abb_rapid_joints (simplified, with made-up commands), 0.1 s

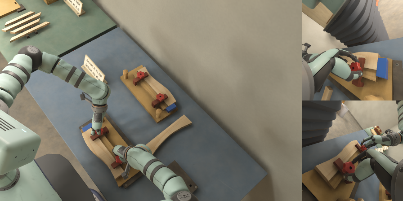R joints 79 40 -104 106 95 -26 -14, 341 -6 891, 0 0 -100, -11 99 0, 21, tips 12 16 104, 13 61 105, 6 37 56. L joints 62 56 -84 100 134 -71 -71, 343 156 891, 0 0 -100, 67 74 0, 13, tips 18 -19 104, 28 -53 104, 6 -37 57. Torso joints 334. Base. Camera 122 -372 2066, 37 36 -86, 76 -65 5
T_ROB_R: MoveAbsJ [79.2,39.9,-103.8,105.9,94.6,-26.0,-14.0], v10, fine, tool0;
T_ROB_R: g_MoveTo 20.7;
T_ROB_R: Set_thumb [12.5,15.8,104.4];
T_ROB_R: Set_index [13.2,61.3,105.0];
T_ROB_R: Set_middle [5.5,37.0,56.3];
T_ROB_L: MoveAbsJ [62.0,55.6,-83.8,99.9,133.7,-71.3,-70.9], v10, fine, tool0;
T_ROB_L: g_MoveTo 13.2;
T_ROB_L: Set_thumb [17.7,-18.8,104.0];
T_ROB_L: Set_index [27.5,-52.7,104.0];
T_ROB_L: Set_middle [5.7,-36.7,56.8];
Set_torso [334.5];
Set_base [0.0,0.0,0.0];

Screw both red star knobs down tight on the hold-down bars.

T_ROB_R: MoveAbsJ [79.0,40.1,-103.6,105.9,95.2,-25.9,-14.8], v20, fine, tool0;
T_ROB_R: g_MoveTo 5.5;
T_ROB_R: Set_thumb [15.5,43.2,96.1];
T_ROB_R: Set_index [16.5,34.7,95.9];
T_ROB_R: Set_middle [5.5,37.0,54.3];
T_ROB_L: MoveAbsJ [64.3,51.1,-84.4,95.7,137.5,-81.3,-76.6], v200, fine, tool0;
T_ROB_L: g_MoveTo 0.0;
T_ROB_L: Set_thumb [14.9,-45.2,95.2];
T_ROB_L: Set_index [16.5,-34.7,96.0];
T_ROB_L: Set_middle [5.7,-36.7,53.8];
Set_base [0.0,-0.2,0.0];
